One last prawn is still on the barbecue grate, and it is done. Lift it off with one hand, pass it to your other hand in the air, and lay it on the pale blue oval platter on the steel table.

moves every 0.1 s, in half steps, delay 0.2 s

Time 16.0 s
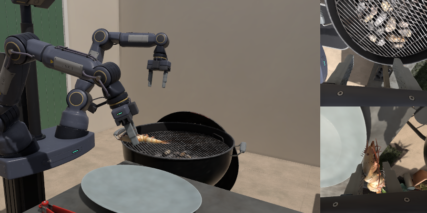C513 R486577461539592500501499600030e390505485 L498551596490597478592500460066e426494624

R494510403500538500500
R494510410500538500500
R496514424501534502500
R495520439498530501500
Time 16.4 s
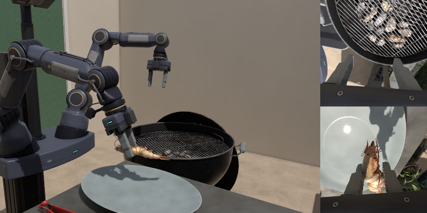C513 R485579440536593490529499596030e394510481 L498551596490597478592500460066e426494624

R495518461498520501500
R497506482
hold
R498498501
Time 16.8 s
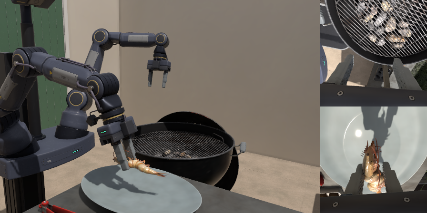C513 R485583429533593484546499589030e399515478 L498551596490597478592500460066e426494624

hold
hold
R497530503
R497562503502502499500
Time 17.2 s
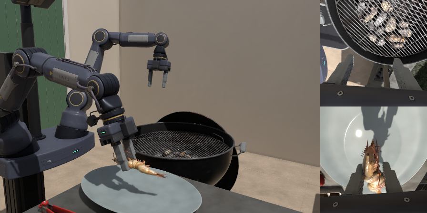C513 R485583429533593484546499589030e399516478 L498551597490597478592500460066e426494624

R497572503
R496558501
R496540501499500498500
R498524501
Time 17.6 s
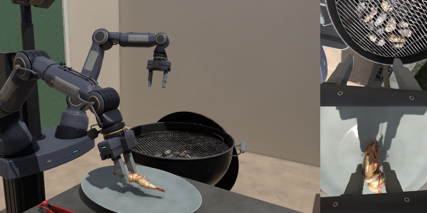C513 R485595429533593484546499589030e400518477 L498551596490597478592500460066e426494624

R498510501
Re506504504
hold
hold
